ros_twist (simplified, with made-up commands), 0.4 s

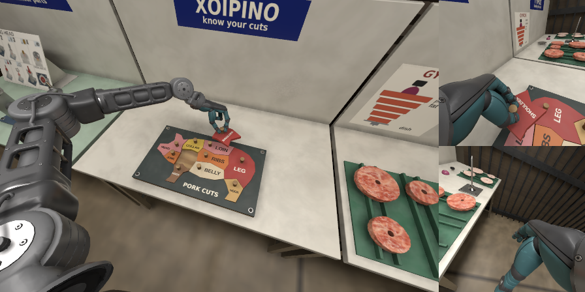R 360 -388 247, 15 13 -98, 21 -97 -9, 96, tips 15 -12 123, 21 106 124, 4 106 125, -13 107 122. L 544 349 136, -14 -44 -89, -96 27 1, 9, tips 15 -34 124, 24 -56 125, 6 -58 125, -10 -43 56. Base. Head 43 55. Camera 213 50 647, 42 40 -82, 69 -73 0

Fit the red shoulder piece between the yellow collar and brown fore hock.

right_twist: {linear: {x: 0.000, y: 0.000, z: 0.000}, angular: {x: 0.00, y: 0.00, z: 0.00}}
right_gripper: {position: 0.096}
right_thumb: {thumb_x: 0.000, thumb_y: 0.000, thumb_z: 0.000}
right_index: {index_x: 0.000, index_y: 0.000, index_z: 0.000}
right_middle: {middle_x: 0.000, middle_y: 0.000, middle_z: 0.000}
right_ring: {ring_x: 0.000, ring_y: 0.000, ring_z: 0.000}
left_twist: {linear: {x: -0.116, y: 0.065, z: -0.015}, angular: {x: -0.01, y: 0.00, z: -0.97}}
left_gripper: {position: 0.000}
left_thumb: {thumb_x: 0.000, thumb_y: 0.000, thumb_z: 0.000}
left_index: {index_x: 0.000, index_y: 0.000, index_z: 0.000}
left_middle: {middle_x: 0.000, middle_y: 0.000, middle_z: 0.000}
left_ring: {ring_x: 0.000, ring_y: 0.000, ring_z: 0.000}
cmd_vel: {linear: {x: 0.000, y: 0.000}, angular: {z: 0.000}}
head: {pan: 0.00, tilt: 0.00}
